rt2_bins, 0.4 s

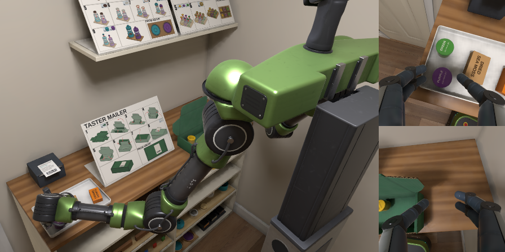R 692 -380 1013, 57 10 -82, 18 -98 0, 49, tips 0 -34 146, 12 33 147, -12 33 146. L 495 616 920, 47 18 -87, 36 -93 0, 58, tips 0 38 145, 12 -37 146, -12 -37 147. Base. Camera -342 670 1845, 65 -51 -56, -58 -81 6

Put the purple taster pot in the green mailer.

0 128 128 128 128 128 128 154 128 128 128 128 128 128 128 128 128 127 128 116 128 128 128 160 128 123 128 128 133 128 128 134 128 128 128 128
